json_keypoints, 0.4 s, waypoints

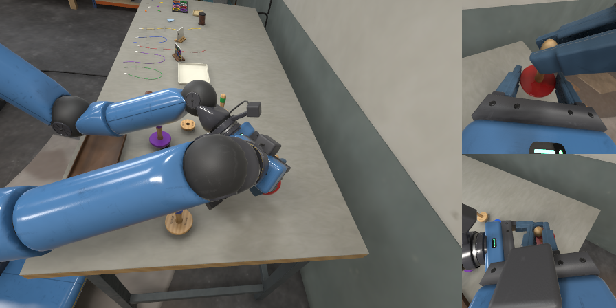R 811 125 211, 49 64 -59, 79 -61 0, 18. L 811 126 151, 76 -44 -47, -50 -86 0, 68. Camera 705 -186 558, 4 67 -74, 99 9 14
{"right": {"points": [752.1, 48.7, 282.0, 796.4, 136.9, 211.1, 826.6, 113.6, 211.2]}, "left": {"points": [719.3, 178.9, 208.0, 788.4, 87.6, 151.0, 832.9, 164.1, 151.3]}}

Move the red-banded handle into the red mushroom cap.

{"right": {"points": [752.5, 49.9, 279.7, 802.8, 131.9, 207.3, 818.6, 119.7, 207.2]}, "left": {"points": [717.8, 179.4, 206.0, 790.1, 92.4, 150.0, 829.3, 160.3, 150.1]}}
